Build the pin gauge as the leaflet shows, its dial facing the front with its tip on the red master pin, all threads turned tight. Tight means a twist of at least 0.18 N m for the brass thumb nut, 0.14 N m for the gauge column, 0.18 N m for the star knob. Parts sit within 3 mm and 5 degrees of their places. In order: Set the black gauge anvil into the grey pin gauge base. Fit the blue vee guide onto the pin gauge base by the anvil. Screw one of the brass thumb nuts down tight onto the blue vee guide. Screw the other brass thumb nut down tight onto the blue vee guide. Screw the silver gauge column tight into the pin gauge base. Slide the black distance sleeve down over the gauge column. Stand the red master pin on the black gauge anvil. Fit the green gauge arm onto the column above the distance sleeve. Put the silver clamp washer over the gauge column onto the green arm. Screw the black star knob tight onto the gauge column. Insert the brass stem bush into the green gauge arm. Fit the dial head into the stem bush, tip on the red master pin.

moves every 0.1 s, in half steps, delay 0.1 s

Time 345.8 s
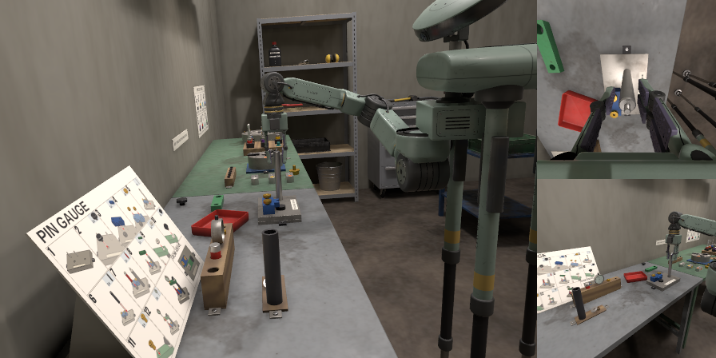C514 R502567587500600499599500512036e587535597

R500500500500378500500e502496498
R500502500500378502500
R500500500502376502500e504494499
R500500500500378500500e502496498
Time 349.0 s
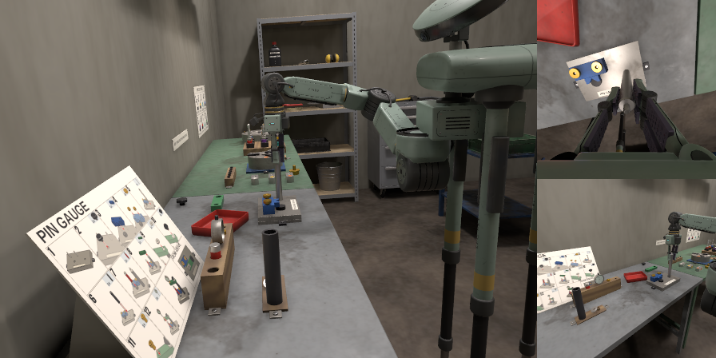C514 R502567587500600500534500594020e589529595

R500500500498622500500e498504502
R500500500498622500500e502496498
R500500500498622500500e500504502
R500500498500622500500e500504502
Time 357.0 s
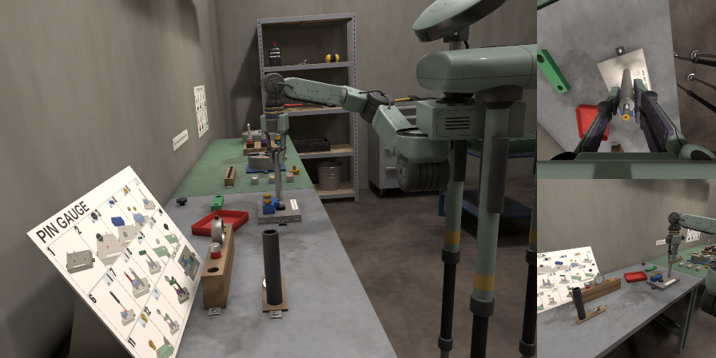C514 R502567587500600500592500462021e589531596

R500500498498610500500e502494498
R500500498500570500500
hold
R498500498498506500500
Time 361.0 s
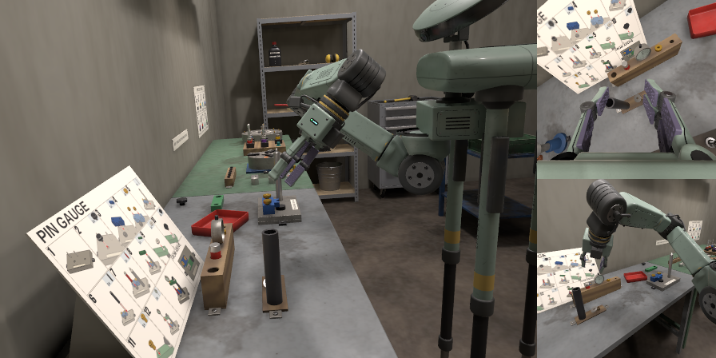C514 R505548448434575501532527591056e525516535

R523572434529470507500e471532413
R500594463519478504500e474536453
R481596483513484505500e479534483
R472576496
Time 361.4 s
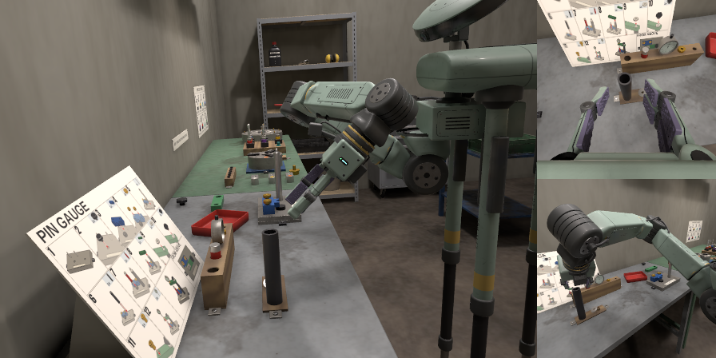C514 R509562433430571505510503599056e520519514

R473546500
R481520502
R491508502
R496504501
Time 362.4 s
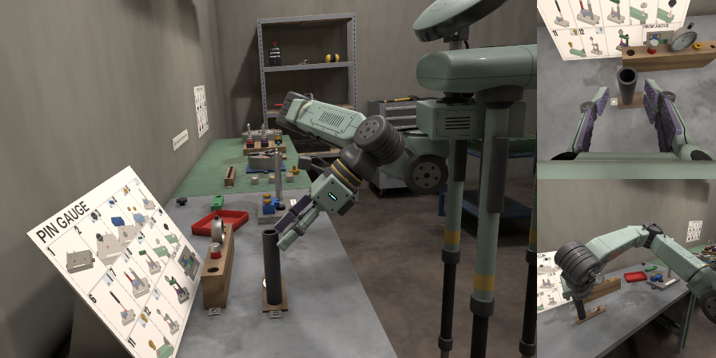C514 R504574432429570504506501600056e517525515

R474530504
R471530502
R471528502
R473526502
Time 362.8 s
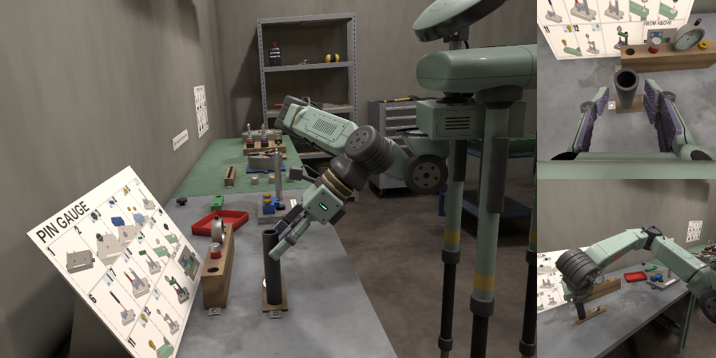C514 R499579433430571505506500600056e516527516

R479520501
R485514501
R492508500
hold
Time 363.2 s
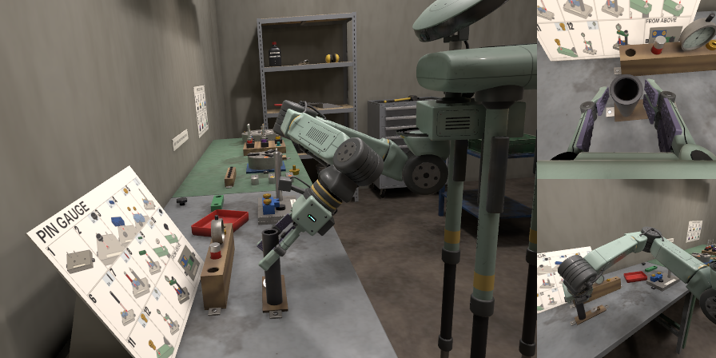C514 R494584433430571505506500600056e515530517

R500500500
R502500500502500500464
R500500500
R500500500500500500500
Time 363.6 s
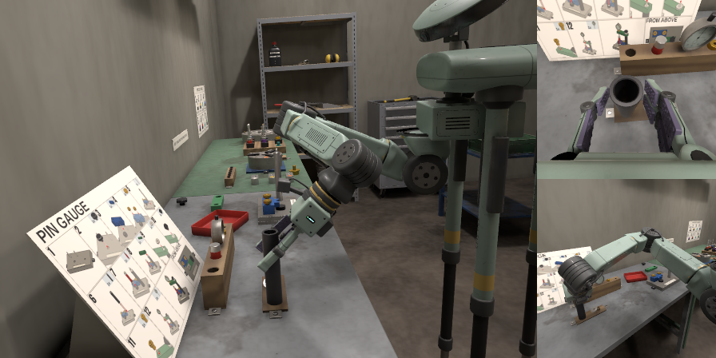C514 R494584434429571505506500600055e515530517

hold
R500500500
hold
hold
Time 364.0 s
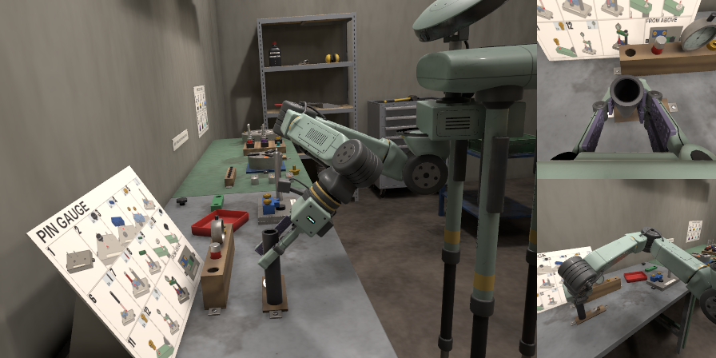C514 R494584434429571505506500600030e515530517

hold
hold
hold
R500476500
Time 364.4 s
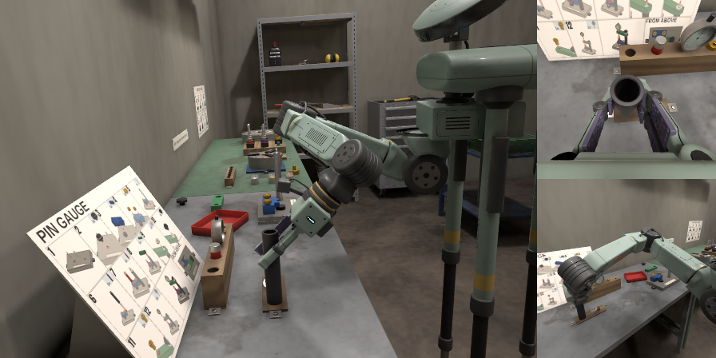C514 R494584434429571505506499600030e515530517

R500452500
R500430500
R502422502
R502426519
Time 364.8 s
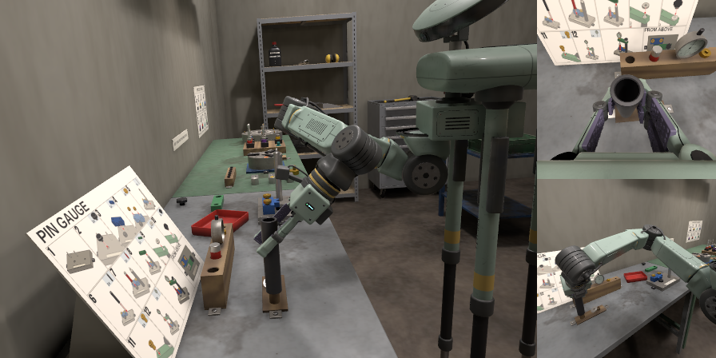C514 R494576433430571505506500600030e516526518

R502434544500502500500
R502446580500506500500
R503456612500510498500
R504464628500514498500e528502609
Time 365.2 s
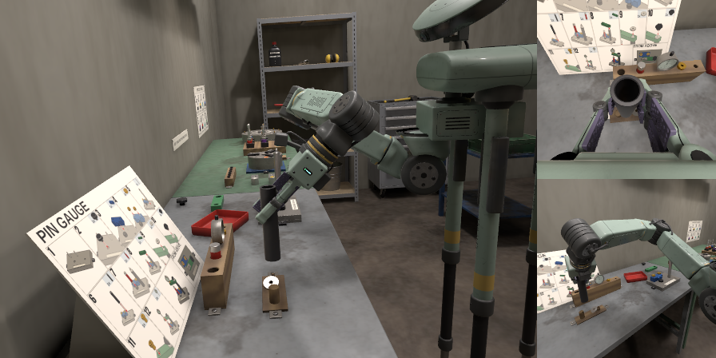C514 R494562442430571506508500600030e520521528

R505466632500516498500e532510610
R505466632500518498500e541512608
R505464632500518498500e549514601
R507464633500518498500
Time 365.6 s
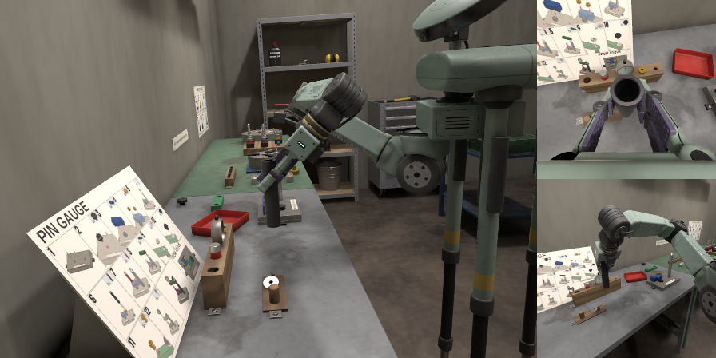C514 R495555470432572512518500598030e528522551

R505464632500518498500e580498600
R505466632502520498500e589496594
R505464630502518498500e597498586
R505466630502518500500e603504579
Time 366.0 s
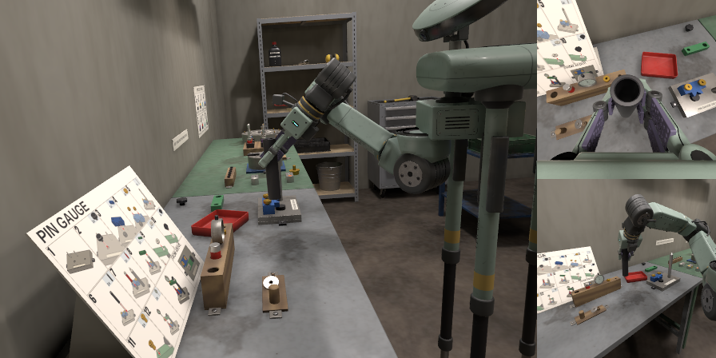C514 R497547498435573521531500595030e543524572

R505464632502518500500e611500570
R507464631502518500500e612500558
R506464628502518500500e600510549
R505464632502518502500e608506539
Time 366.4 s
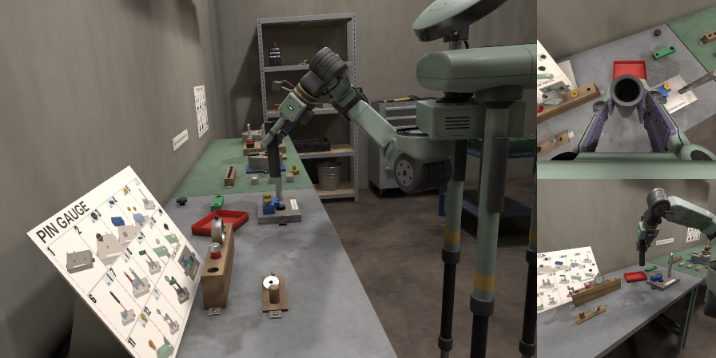C514 R498540525438573530542499591030e566525587

R505464630502516502500e596510530
R507462631502516502500
R506464628502516502500
R503464630502516502500
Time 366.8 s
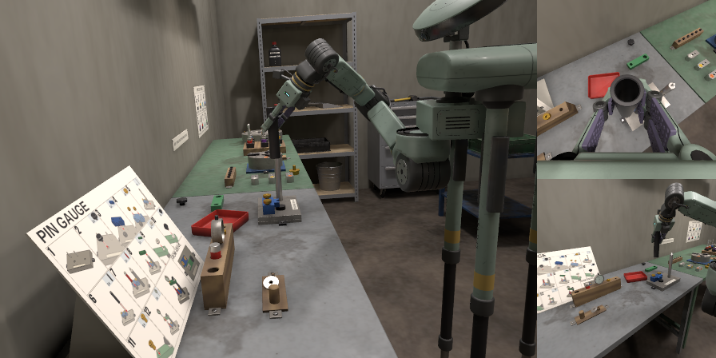C514 R499533554441572537552499585030e586528594

R504464626502514502500
R506474610502510502500e556506505
R504488589e553500500
R502504556e534506502
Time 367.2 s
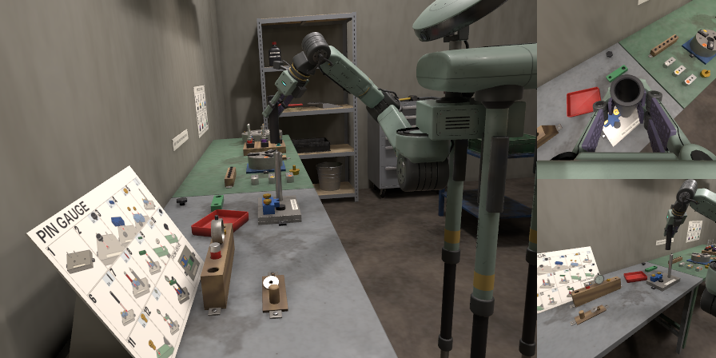C514 R500527580444571543560499580030e597532597

R501516525
R499518506
R500510500
R500502498
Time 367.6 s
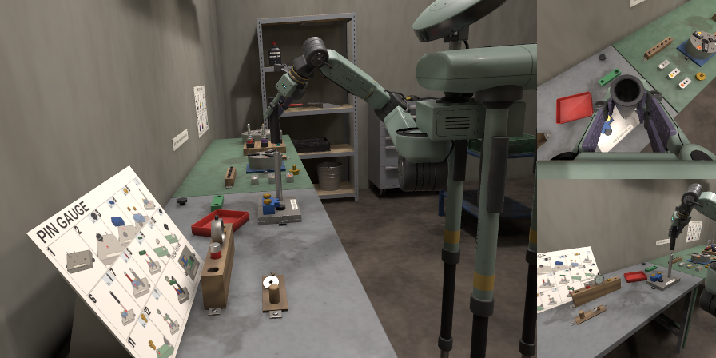C514 R500529588444571544561499579030e602534598

hold
hold
R500498498
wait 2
R502508498
R502520498
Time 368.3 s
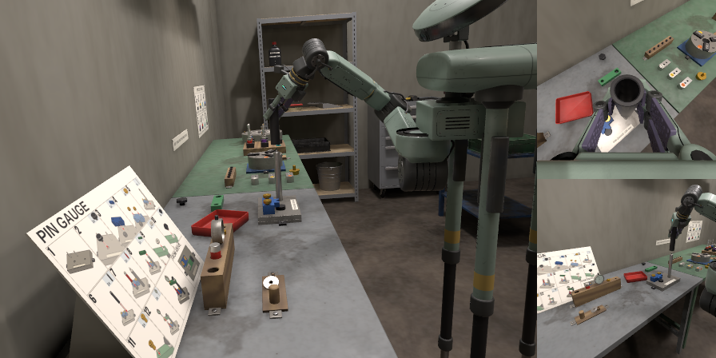C514 R500530588444571544561499579030e602534598

R502524500
R502522500
R502524500
R500530500
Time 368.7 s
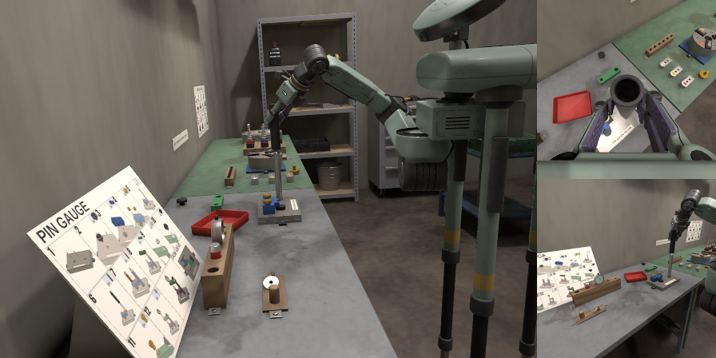C514 R500535588444571544561499579030e603537599

R500544500
R500562498
R500576498
R502586500
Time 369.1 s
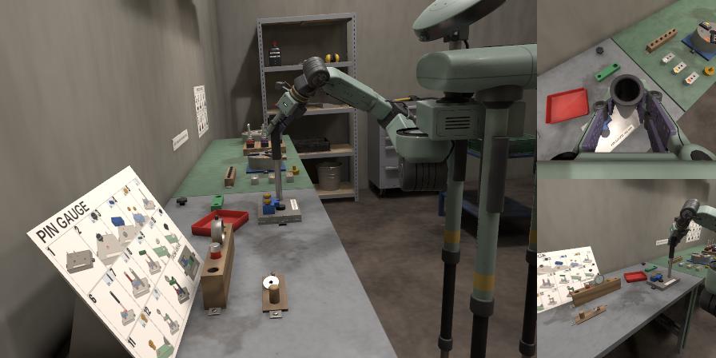C514 R500544588444570544561499579030e605542600

R500590500
R500590498
R500584498
R500576500500500500500
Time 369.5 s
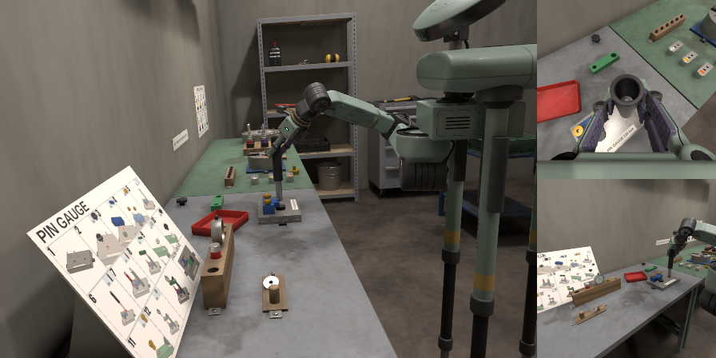C514 R501564588444570544561499579030e609553602

R500556498
R500536498
R500524500
R500518500
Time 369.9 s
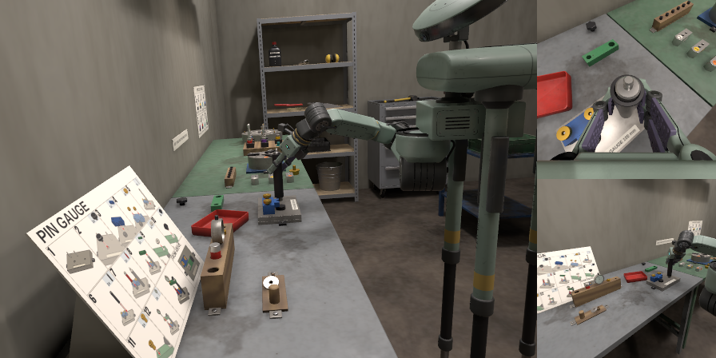C514 R500576588444570544561499579030e611560603

R500510498
hold
hold
R500498500500500500515
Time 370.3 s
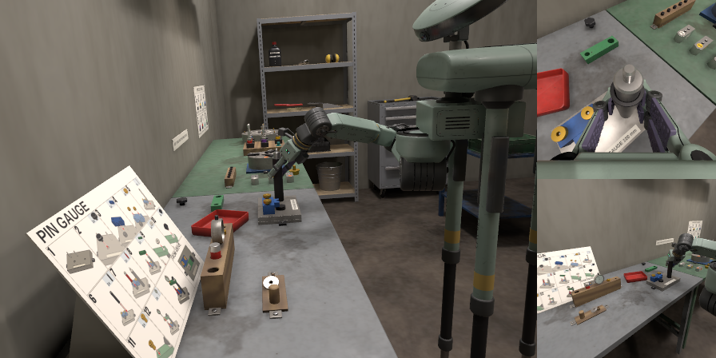C514 R500579588444570544561499579030e611561603

R500498500500500500519
hold
hold
hold
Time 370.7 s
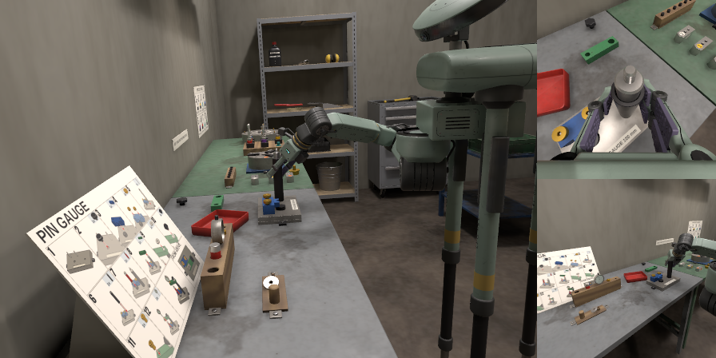C514 R500579588444570544561499579044e611561603

hold
hold
R502496498
R513484489
R528468478
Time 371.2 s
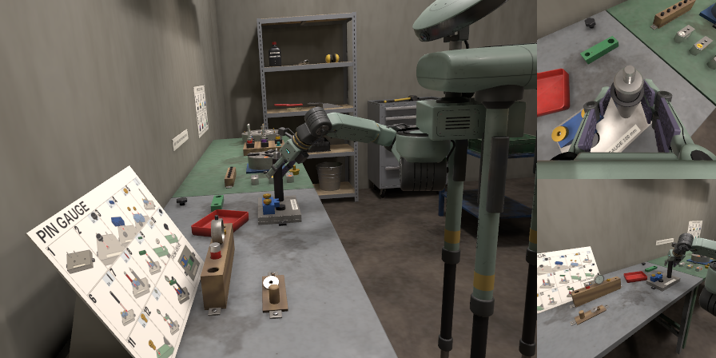C514 R501579588444570544561499579049e611561603

R540452470
R545438463
R536428461498498500500
R518424457498496498500
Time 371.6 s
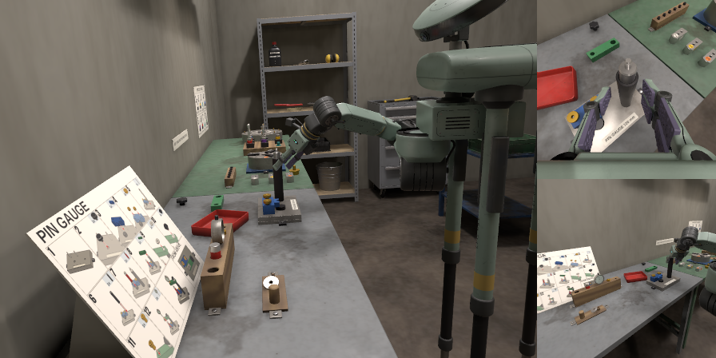C514 R508569582444570544561499579049e614556602

R488440446498492498500
R461462429498490498490
R441488407498486498500
R435504391500484498500
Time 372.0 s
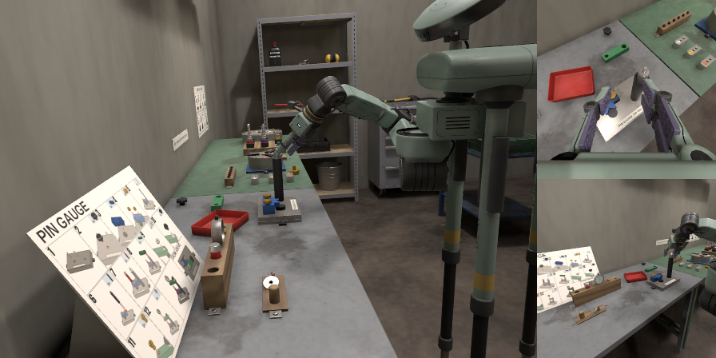C514 R507557570443571541557499582047e606545601

R439512381500482500500
R446514379499482504500
R450514376501482506500
R455514375500480508500
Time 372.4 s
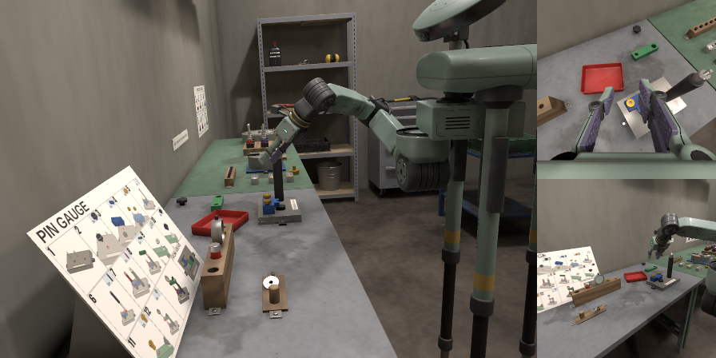C514 R494558546438571534547499588039e584535597

R459514374498480508500e399478456
R463516375497482503500e386500453
R466516371496482501500e378512443
R470516370495480497500e390504434
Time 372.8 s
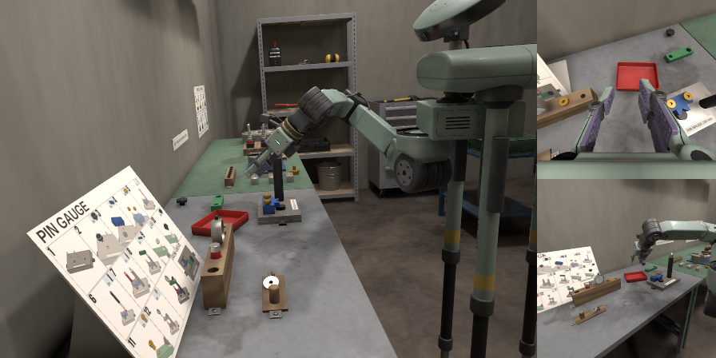C514 R485561520432568525535500594039e561530588

R476516371497482493500e405488423
R480516370498482491500
R487516370498484489500e408510409
R493514367499484487500e408520401
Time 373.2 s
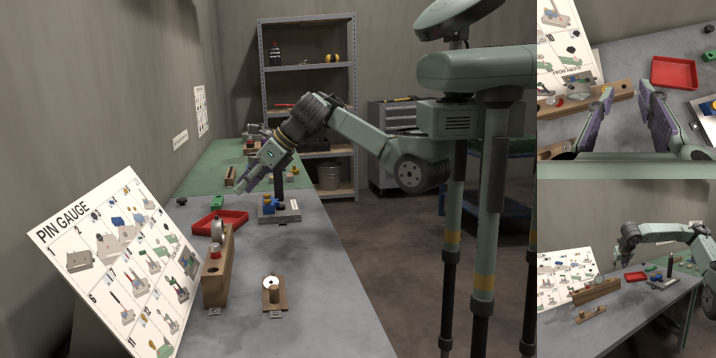C514 R479565492432572515522501597039e539528571

R505516370500484492500e425510399
R512516376501486496500
R503516390500490498500
R488520407
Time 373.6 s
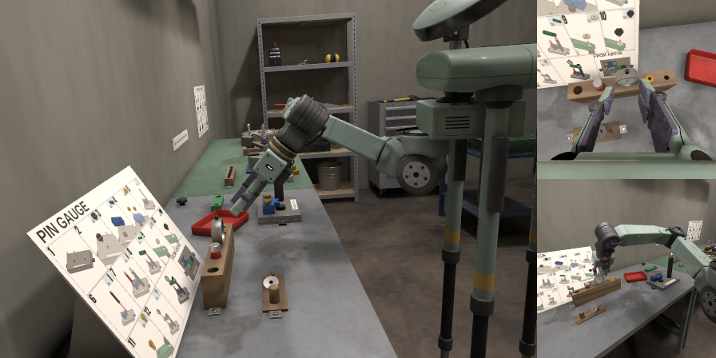C514 R480568465436576508512499599039e523530550

R479524446498496500500
R480524479
R484516496
R492508500
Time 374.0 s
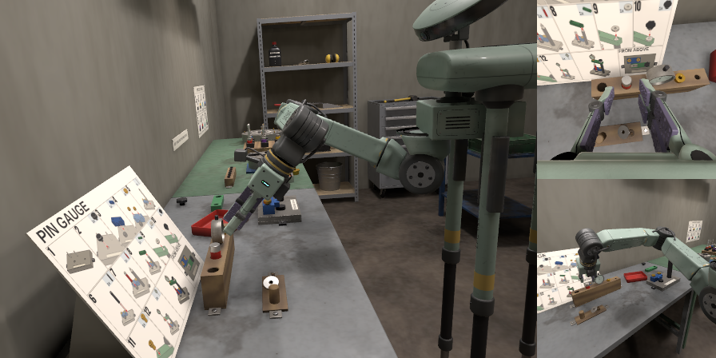C514 R476573451436577506509499600039e518531538

hold
hold
hold
hold
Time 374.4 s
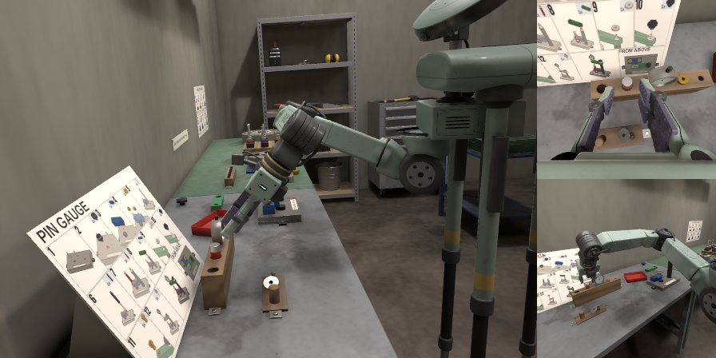C514 R475574451436577506509500600039e517531538

hold
R487514503
R476530507
R468540507
R469538503500500502500
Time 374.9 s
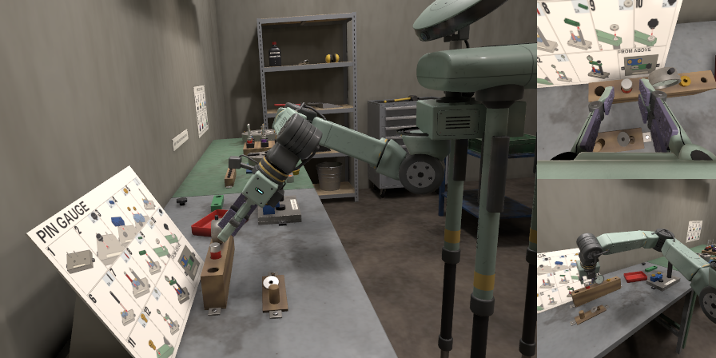C514 R473577452436577506509500600039e517533539

R473532502
R481522502
R489512502
hold
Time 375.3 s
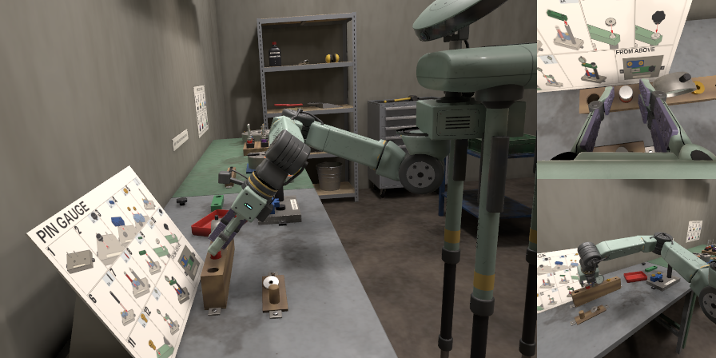C514 R467584453436576506509500600039e516537539

hold
R500500500500500500472
hold
hold
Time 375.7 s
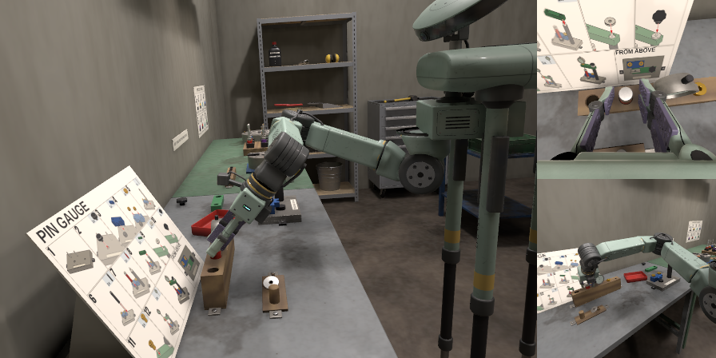C514 R467584453436576506509500600037e515537539

hold
hold
hold
hold
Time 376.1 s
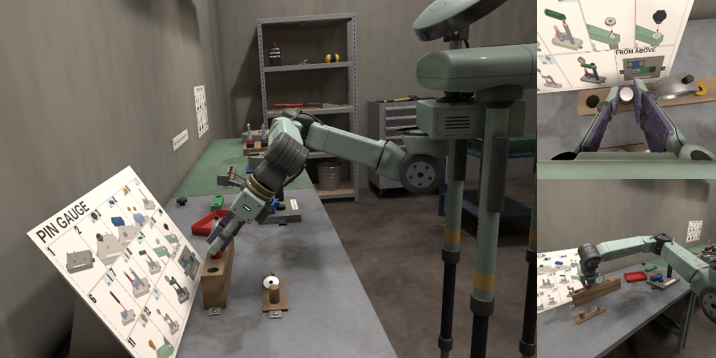C514 R467584453436576506509500600021e515537539

hold
hold
hold
R500476500
R500452500
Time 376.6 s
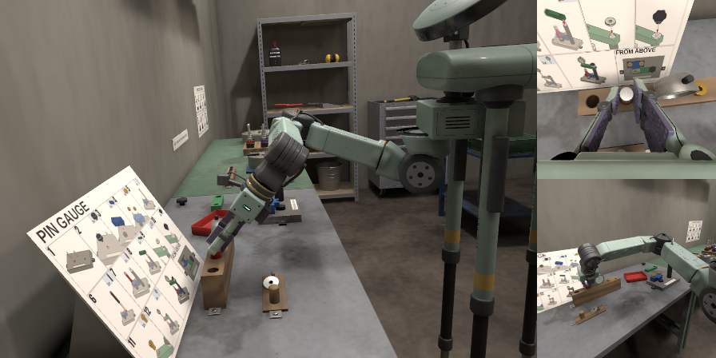C514 R467584453436576506509500600021e515537539

R502430500
R502424500
R500418500
R500416500
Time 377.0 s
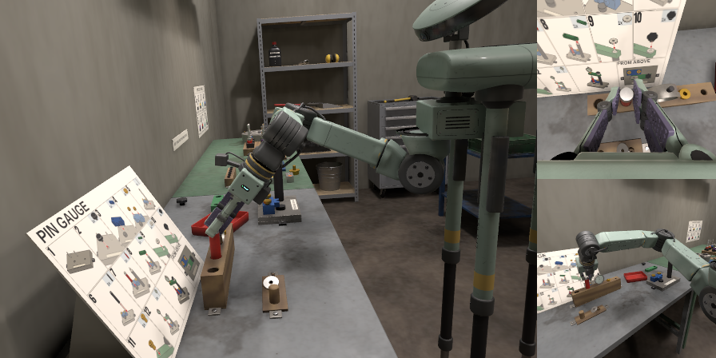C514 R467572453436576506509500600021e518532539

R502408500e510474490
R503400505e501490486
R507398516e505488495
R509408531
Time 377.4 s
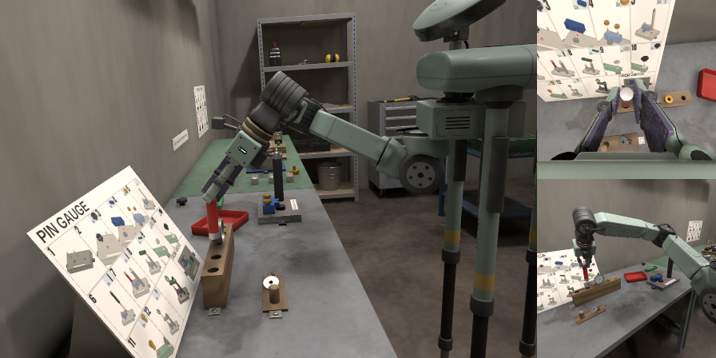C514 R467553453436577506509500600021e519527537

R518436555
R525468580
R529496597
R532514602
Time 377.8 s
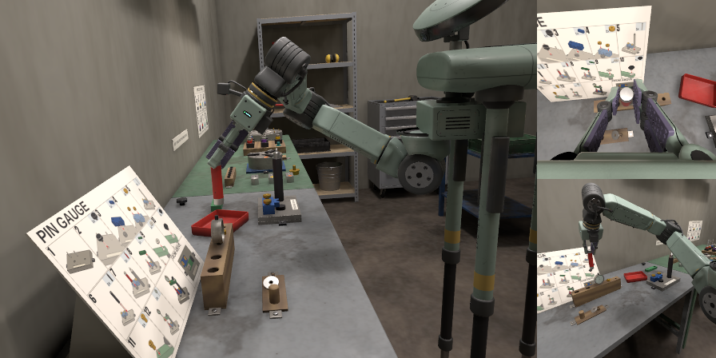C514 R471539464435576506509500600021e524523544

R534524602502500500500e547524601
R535526600
R534528602
R534528604500500500500
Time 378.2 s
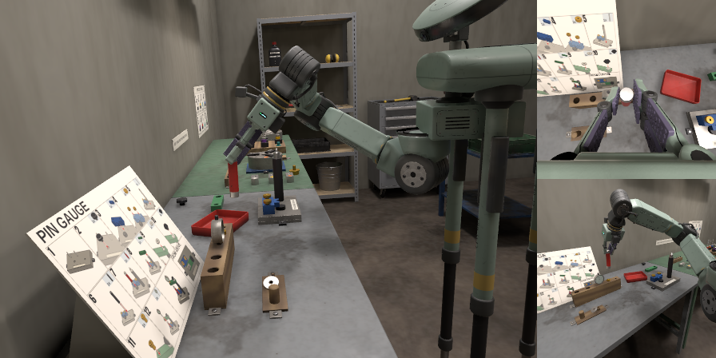C514 R478543485435576506508500600021e533528565

R534528604e574544591
R534526602e593528587
R536526605e606526582
R534524602500498500500e599542570
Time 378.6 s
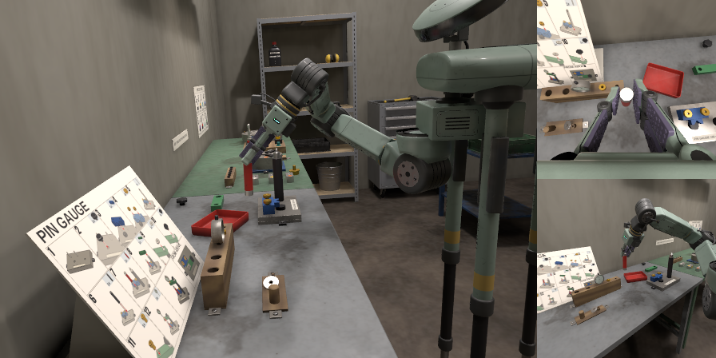C514 R485549507435575505508500600021e549537584

R533526600e591562562
R534526602e587570551
R534526602
R534524602
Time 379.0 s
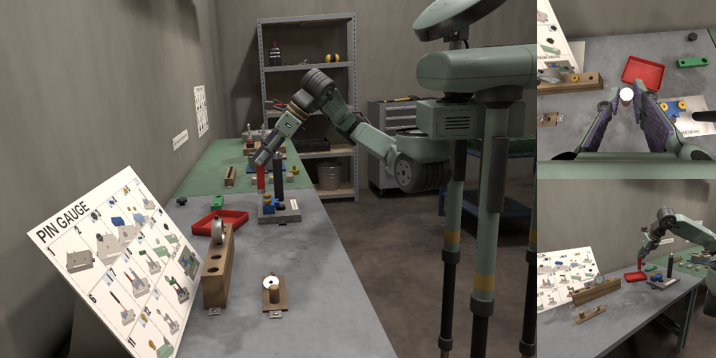C514 R492555529434575504507500600021e570549598

R534526604
R534526602502500500500
R532528595
R528532582
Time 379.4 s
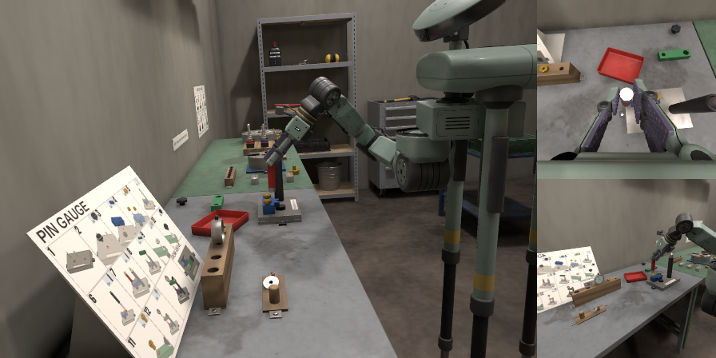C514 R499560551434575504507500600021e589566604

R519534553
R508534527
R503522507
R502510502
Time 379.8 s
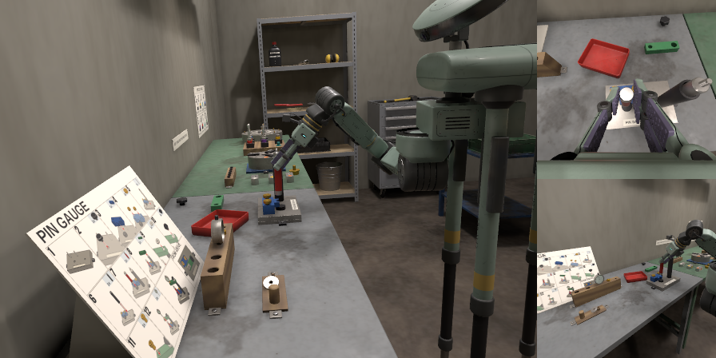C514 R504568563434575505507500600021e601577603

R500502500
hold
hold
hold
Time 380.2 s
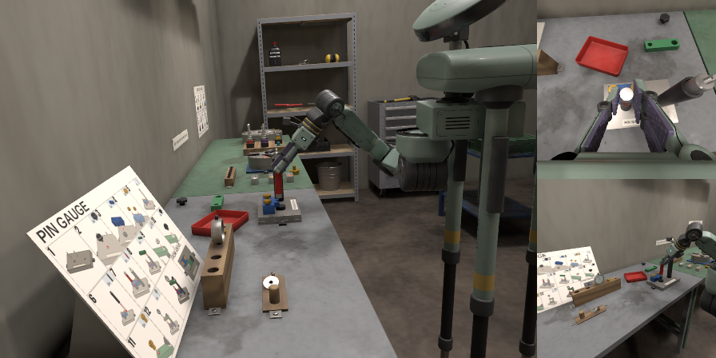C514 R504569563434575505507499600021e601578603

hold
R502508498500500498500
R502516498501500496500
R502518498
R502514498
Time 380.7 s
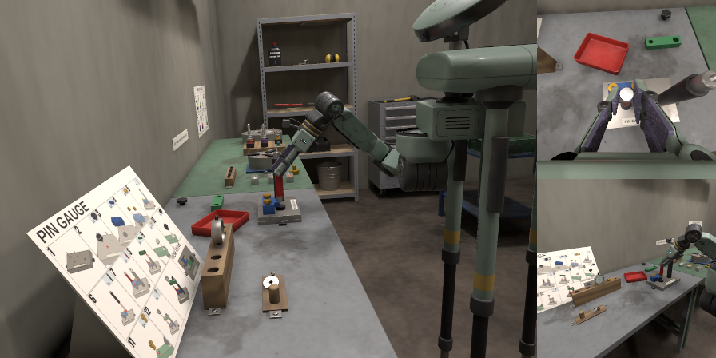C514 R504572563436576505507499600021e601579603

R500514500
R500514500
R500514500
R500514500e497518495
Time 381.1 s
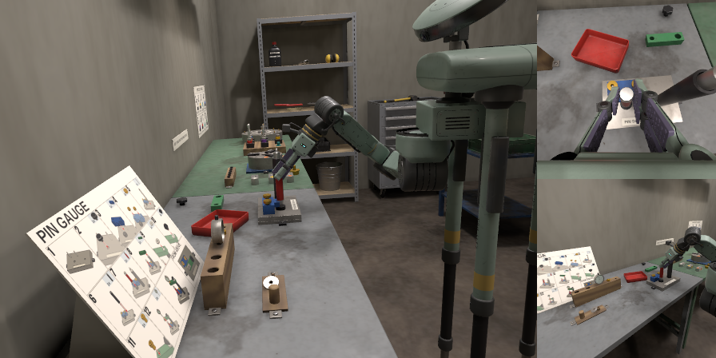C514 R504575563436576505507499600021e602581603

R500508500e498514498
hold
hold
hold
R500502500500500500511
